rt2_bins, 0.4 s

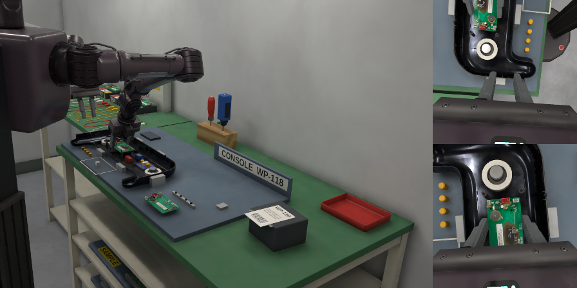R 463 -110 46, 25 34 -91, 81 -59 0, 60. L 509 53 130, -20 -28 -94, -81 59 0, 30. Base. Camera -1026 -920 664, 90 26 -34, 29 -96 4

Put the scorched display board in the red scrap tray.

0 127 121 176 129 129 123 126 128 128 128 128 128 128 184 128 128 128
